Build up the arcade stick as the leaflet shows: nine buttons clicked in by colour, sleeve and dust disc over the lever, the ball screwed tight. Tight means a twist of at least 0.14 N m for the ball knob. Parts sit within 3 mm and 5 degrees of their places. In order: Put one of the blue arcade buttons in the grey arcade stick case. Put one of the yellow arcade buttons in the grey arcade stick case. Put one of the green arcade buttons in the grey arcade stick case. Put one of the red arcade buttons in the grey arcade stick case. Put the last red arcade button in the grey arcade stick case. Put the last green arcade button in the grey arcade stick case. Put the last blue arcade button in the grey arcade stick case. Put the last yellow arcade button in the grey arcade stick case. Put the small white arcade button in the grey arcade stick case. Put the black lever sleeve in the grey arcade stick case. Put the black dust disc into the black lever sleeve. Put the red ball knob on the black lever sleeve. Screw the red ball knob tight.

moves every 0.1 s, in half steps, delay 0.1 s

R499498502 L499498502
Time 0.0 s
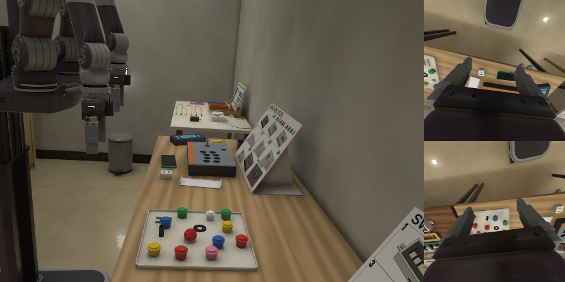C517 R431576464500600500487500599094e402459486 L418569556499600500487500599094e387455582

B504499503
B514497512
L501500503 B528495524
B541493535
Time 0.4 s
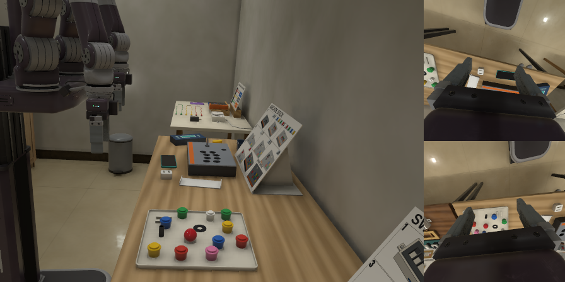C517 R435575465500600500485500599094e406459486 L420569557500600500484500599094e389455582

B551491543
B557490549
B559490551
B558490551
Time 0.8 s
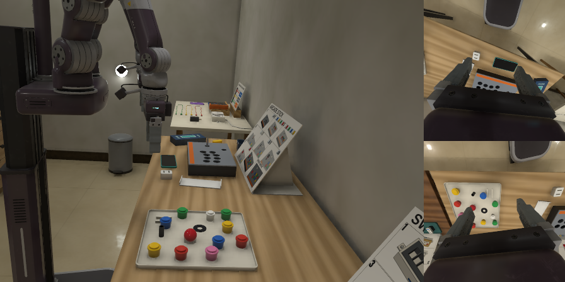C517 R471576477500600500472500596094e435459493 L444569567499600500472500596094e407455587

B552491545
B545492539
B533494529
L492498498 B520497517
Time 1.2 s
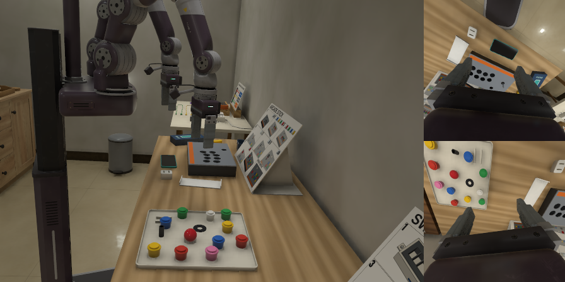C517 R502576494499600500460500592094e465459506 L464569579499600500460500592094e425454594

hold
hold
hold
hold
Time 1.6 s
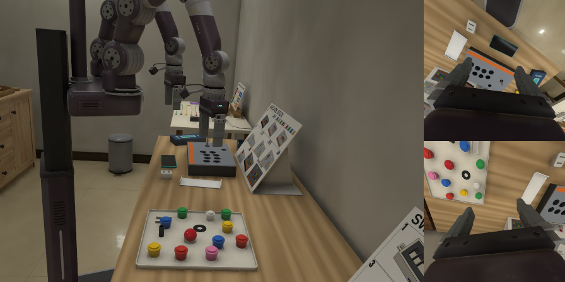C517 R505575496500600500458500591094e471459509 L465569581500600500458500591094e429454596

hold
hold
hold
hold
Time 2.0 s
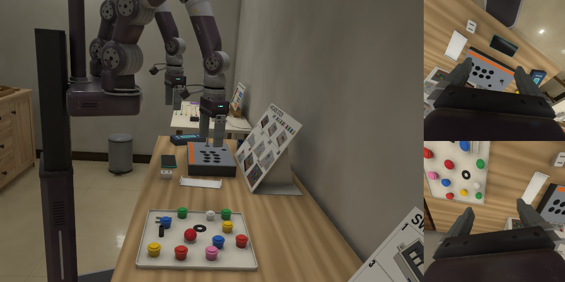C517 R506576496499600500458500591094e472459509 L467569581499600500458500591094e429455596

R493496501
hold
R497498501500500500460
R496504495500502500460 L499490502
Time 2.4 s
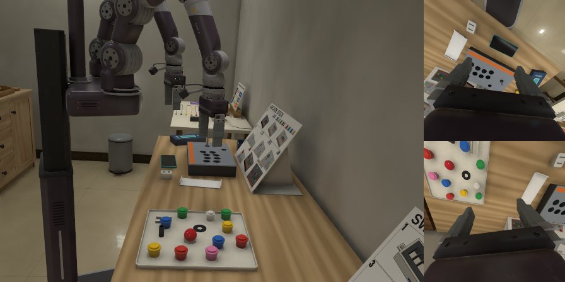C517 R505576496500600500458500591094e472459509 L466569581499600500458500591094e429455596

R487510486500504500460 L499478502
R473522470500508500468 L496460503
R460536455498512499500 L495446504
R450550443498516499500 L494454517
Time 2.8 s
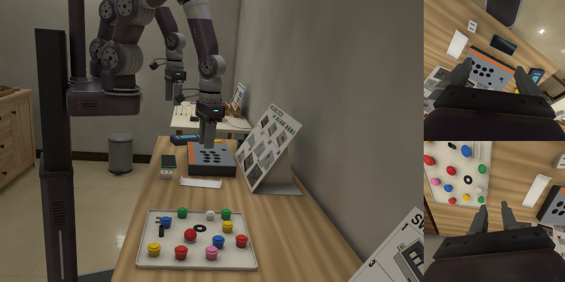C517 R502580492499600501462499593032e472460506 L466563581500600500458500591094e426452598

R443562435498518499500 L493474537
R444572433498520499500 L489490566
R443578435498520499500 L485496591
R445580441498520499500 L482500605
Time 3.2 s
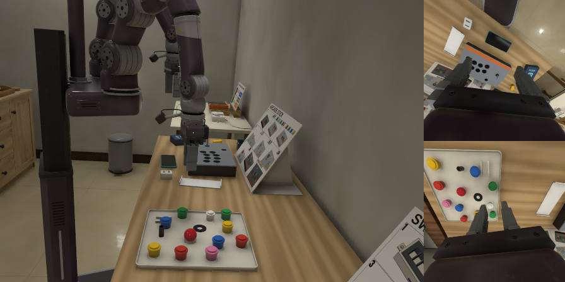C517 R491594478500600501475499597032e473469493 L465558591500600499458501591094e421449603

R446580443497518501500 L479500611
R454572450497516501500 L479500613
R463560459498514499500 L479500613
R473546468498510499500 L472500612
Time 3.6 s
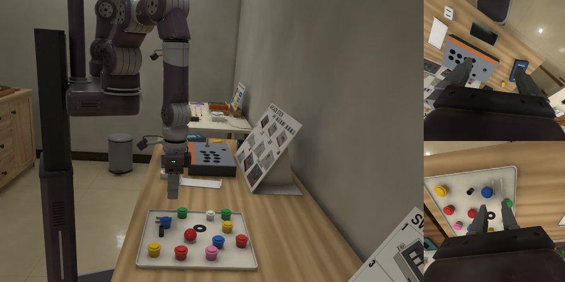C517 R481610466500600501487499599032e472483477 L461558614500600498458501591094e417447612

R483536480 L465500612
R490528493 L454500607
R494524499 L444500602
R496514500 L432500593
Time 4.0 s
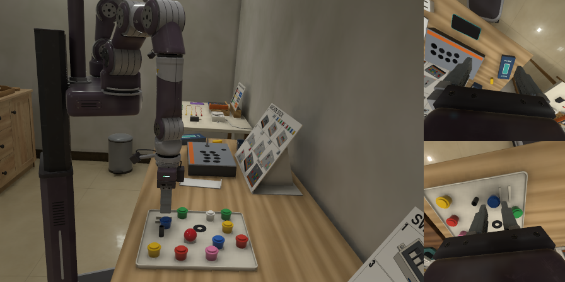C517 R478618463500600500490500600032e471492472 L454558637500600498458502591094e413447620

R498504499 L422500586
L414500575
L408500570
L404500565
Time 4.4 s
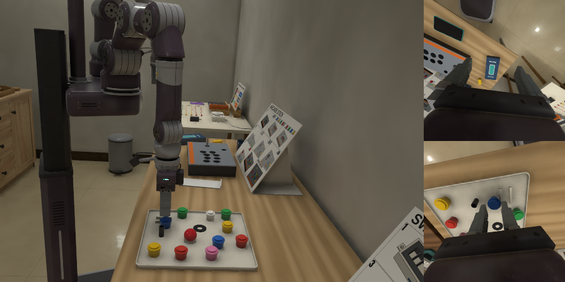C517 R478619462500600500490500600032e471494471 L438558654501600498458502591094e407446625

L403500563
L412500558
L423500550
L442500538
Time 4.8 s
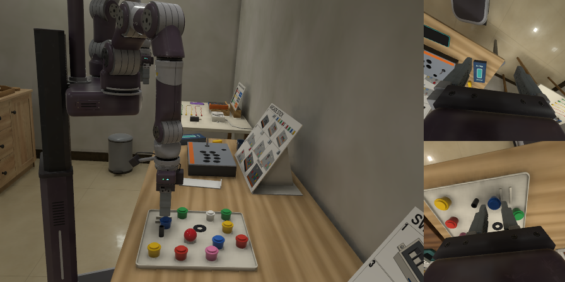C517 R478619462500600500490500600032e471494471 L419558666501600499458502591094e400446629

R499500502 L463500524
L482500513
L492500507
hold
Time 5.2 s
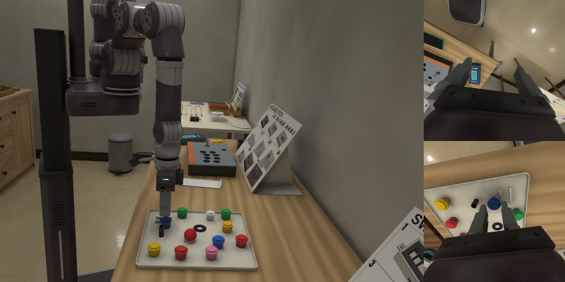C517 R478619462500600500490500600032e471494471 L412558671501600499458501591094e398446631

hold
hold
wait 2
R499496502
hold
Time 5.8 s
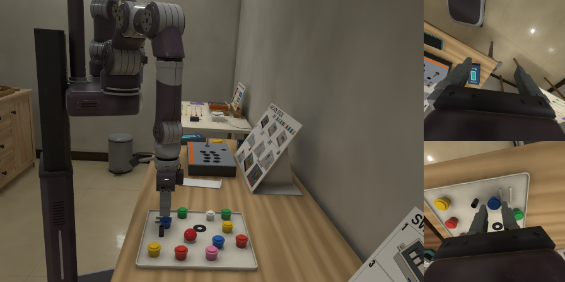C517 R478619462500600500490500600032e471494471 L412558671500600500458500591094e398446631

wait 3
L499500502
hold
hold
R500504500
R502512501e498514504 Le500498500
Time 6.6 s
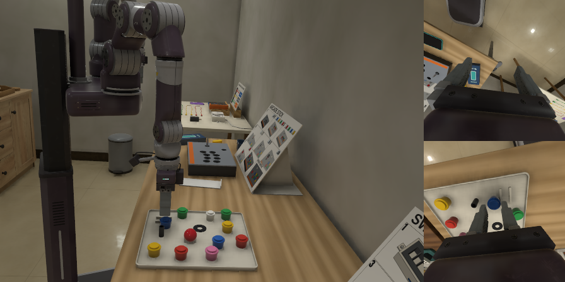C517 R478619463500600500490500600032e471493471 L412558671500600500458500591094e398446631

R502520501e501520503
R502522501e502524501 Le500500500
R503520499e502522501
R500514500e499516502 Le501498503
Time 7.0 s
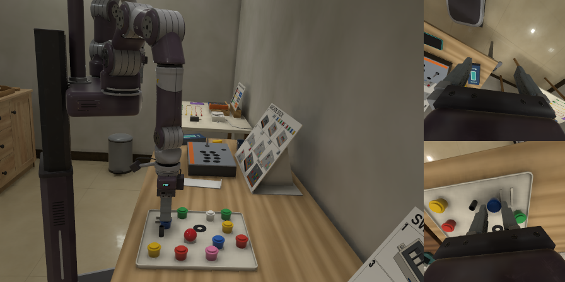C517 R479624462500600500490500600032e471498471 L412558671500600500458500591094e398446631

R499506502e499508502
R500500500
hold
R500498500500500500468
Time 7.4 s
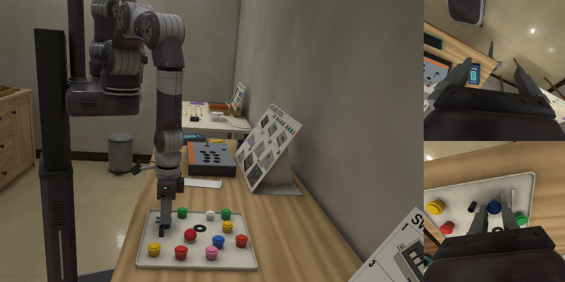C517 R479625462500600500490500600032e471500471 L412558671500600500458500591094e398446631

hold
hold
hold
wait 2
R499488502
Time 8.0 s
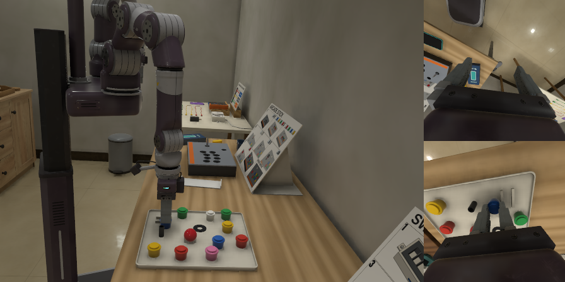C517 R479625462500600500490500600023e471500471 L412558671500600500458500591094e398446631

R499472502
R498448504
R501430507
R506424528
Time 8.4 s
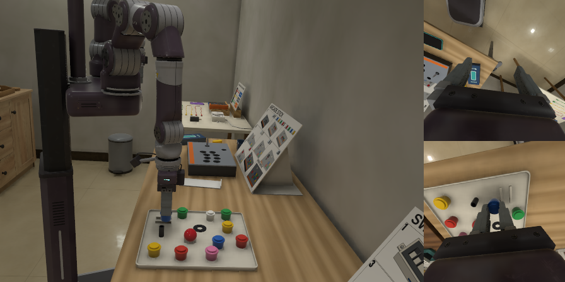C517 R479618462500600500490500600023e470494473 L412558671500600500458500591094e398446631

R511428553
R517452581
R522476601
R527492610e530490578 Le500498500
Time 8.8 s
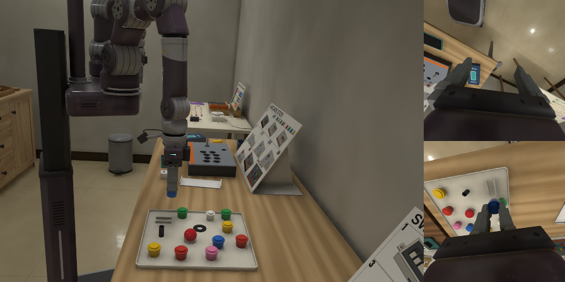C517 R482605475500600499491501600023e471481483 L412558671500600500458500591094e398446631

R528498613e520498593 Le500498500
R526498612e507502600 Le500498500
R524498611e500502601 Le500498500
R524498611e506502595
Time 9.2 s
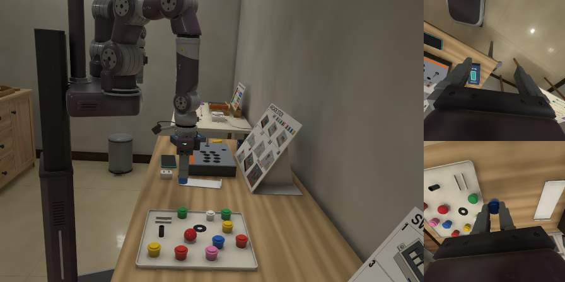C517 R487605498500600500491500600023e476479501 L412558671500600500458500591094e398446631

R525498614e510502590 Le500500500
R525498614e514502588
R525500614e512504587
R527500615e506506586 Le500498500
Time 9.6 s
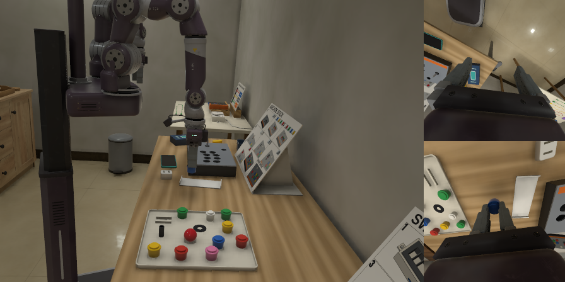C517 R492605522500600499491501600023e478480520 L412558671500600500458500591094e398445631

R526500612
R524498611
R523500613
R523500613 L498498499
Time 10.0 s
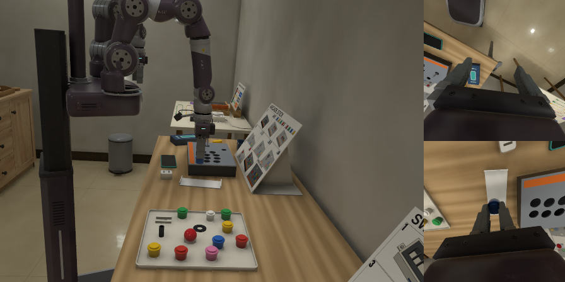C517 R498605545500600499491501600023e479481538 L412558671500600500458500591094e398445631

R524500611
R525498614
R525498614
R523498613
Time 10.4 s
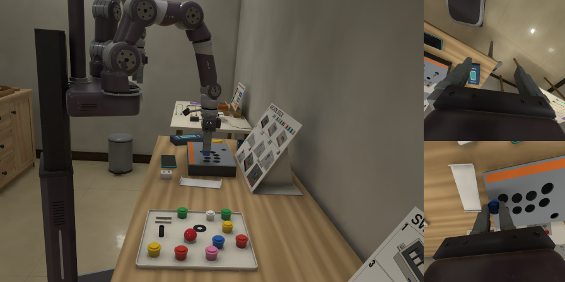C517 R503605569500600499490501600023e479484552 L412558671500600500458500591094e398445631

R525498609
R523498604
R521498596
R516502575
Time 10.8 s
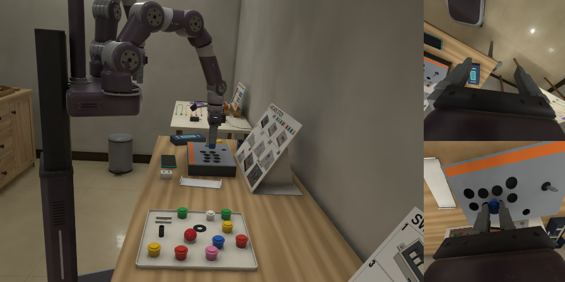C517 R508605592500600499491501600023e479490565 L412558672500600500458500591094e398445631

R511506553
R506512528
R503516513
R499514502
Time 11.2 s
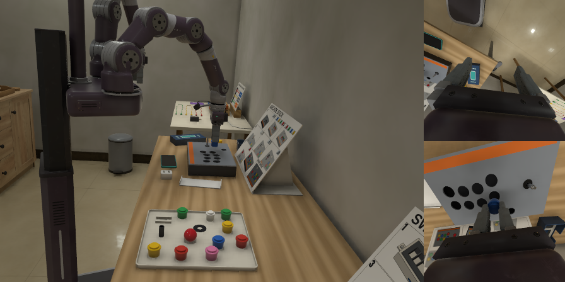C517 R510607602500600499490501600023e479495571 L412558672500600500458500591094e398445631

R500504500
hold
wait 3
R498498495
hold
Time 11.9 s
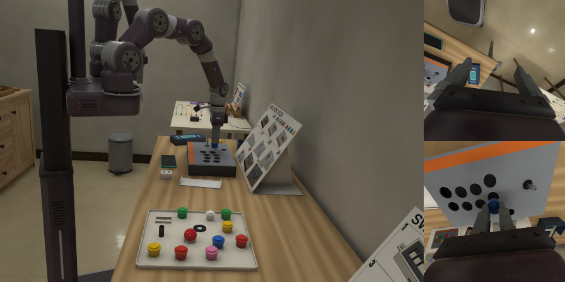C517 R511608602500600500490500600023e479497572 L412558672500600500458500591094e398445631

hold
hold
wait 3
R493512496
R487522495
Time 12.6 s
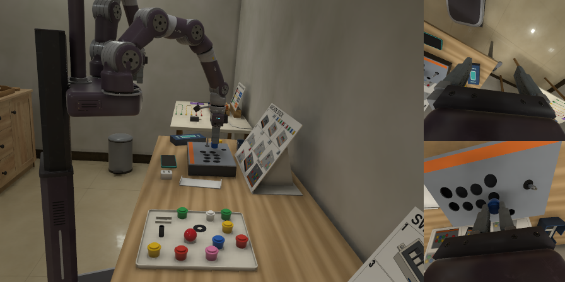C517 R510608602500600500490500600023e479497571 L412558672500600500458500591094e398445631

R488520496
R495514497
R499512497
R499514497
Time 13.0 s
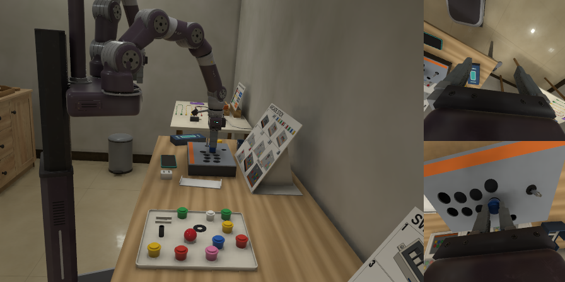C517 R509612602500600500490500600023e479499572 L412558672500600500458500591094e398445631

R499520497
R499524497
R499528497
R499526497
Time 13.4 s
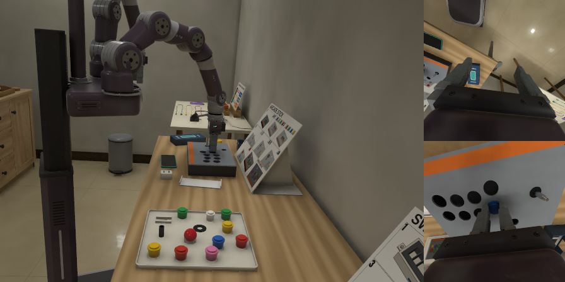C517 R509617602500600500490500600023e480503573 L412558672500600500458500591094e398445631

R499520497
R499516497
R499506497
R499496497
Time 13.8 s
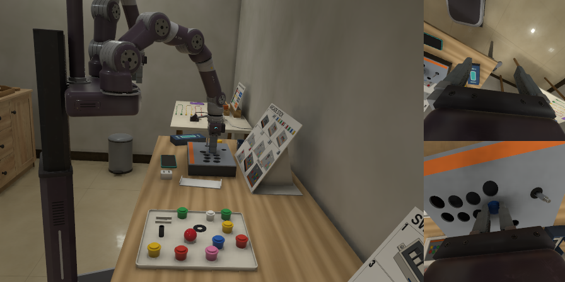C517 R509618602500600500490500600023e481505574 L411558671500600500458500591094e398445632

R499492497
hold
hold
R499492497500500500510
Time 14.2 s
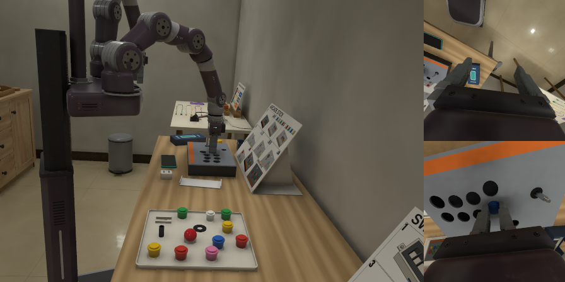C517 R509618602500600500490500600023e481504573 L412558672500600500458500591094e398446631

R499492497500500500505
hold
hold
hold
hold
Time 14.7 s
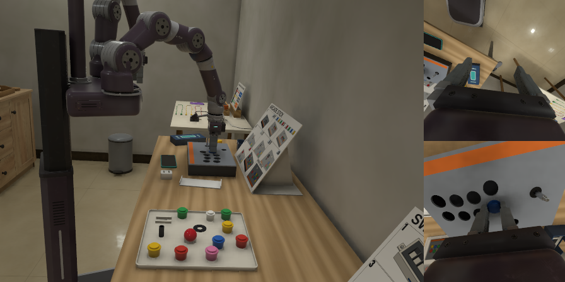C517 R509617602500600500490500600028e480503573 L412558672500600500458500591094e398445631

hold
hold
R497488496
R498474495
R500454487
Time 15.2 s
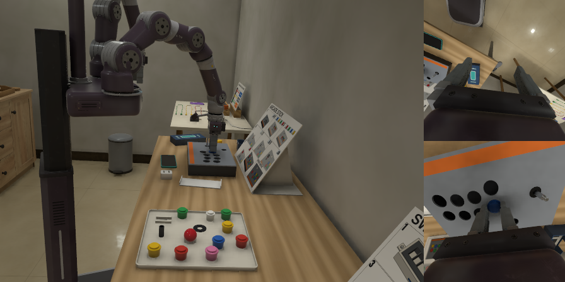C517 R509616602500600500490500600028e480503573 L412558672500600500458500591094e398445631

R502444474500500500504
R506452445
R507470416
R508486396
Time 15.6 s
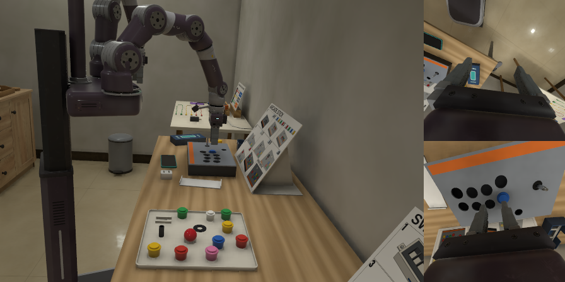C517 R510606594500600500490500600032e479493568 L412558672500600499458501591094e398445631

R510494388
R510498388
R509500386
R507500385
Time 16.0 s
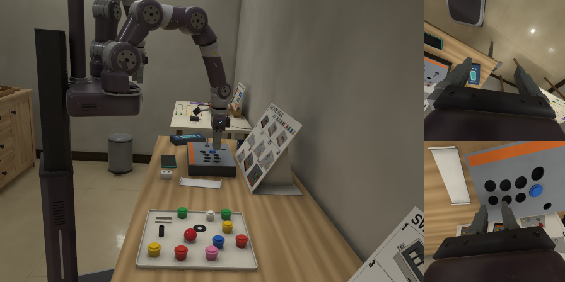C517 R512605571500600501490499600032e482487555 L412558671500600499458500591094e398445632

R509498386
R509498386
R510500384
R510500384498502499500
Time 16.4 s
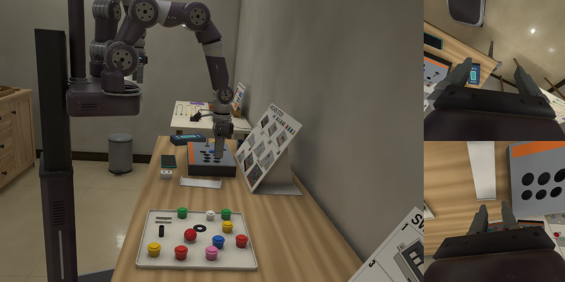C517 R514605547500600501490499600032e486485541 L412558671500600499458501591094e398445632

R507500385
R506500386
R507500385
R509500386
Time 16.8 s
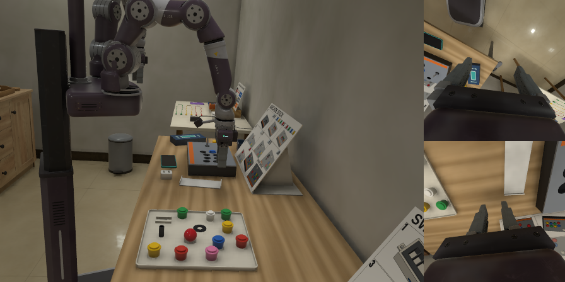C517 R517605523500600501491499600032e487485525 L412558671500600500458500591094e398445632

R509500386
R511502386
R508506387
R508514387
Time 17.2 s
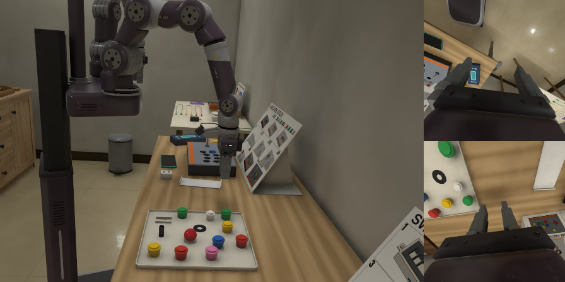C517 R519606500500600501491499600032e488487510 L412558671500600500458500591094e398445632

R507522389
R508530392
R510536397
R508538410
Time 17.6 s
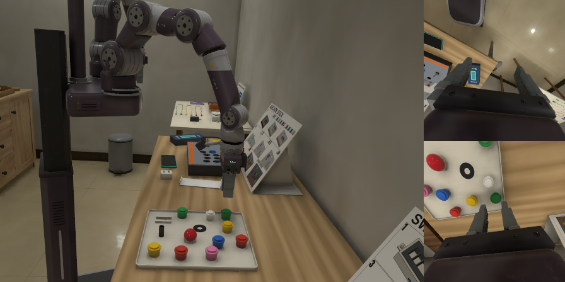C517 R521611477500600501491499600032e488494495 L412558671500600500458500591094e398445632

R504534426
R501530449
R502528470
R501524485
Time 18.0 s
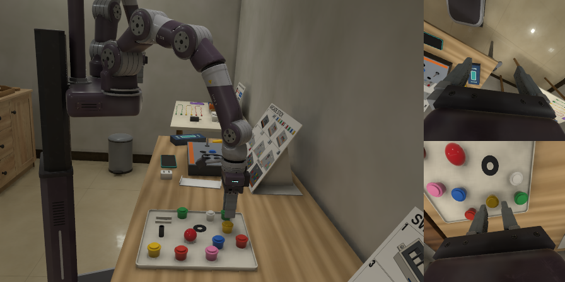C517 R523618463500600501491499600032e488505486 L412558671500600500458500591094e398445632

R499522493
hold
hold
R497498501
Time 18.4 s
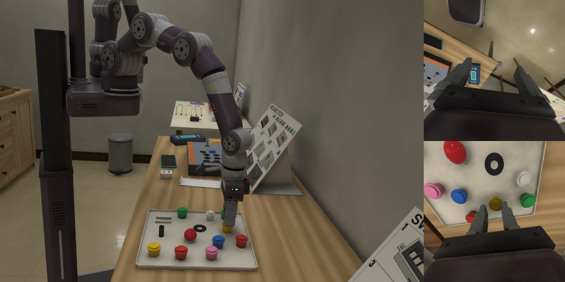C517 R523622461500600500491500600032e489509484 L412558671500600500458500591094e398445631

hold
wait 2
R499498502
R500498504
hold
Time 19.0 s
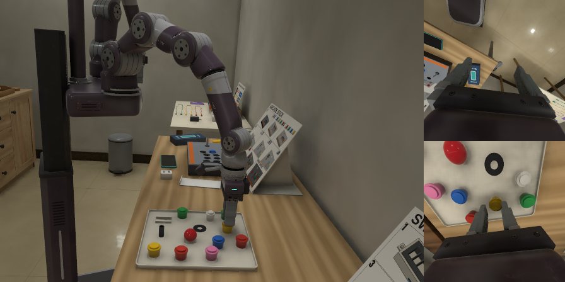C517 R523622462500600500491500600032e489509484 L412558671500600500458500591094e398445631

hold
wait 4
R496504503
R495510504
R498512504
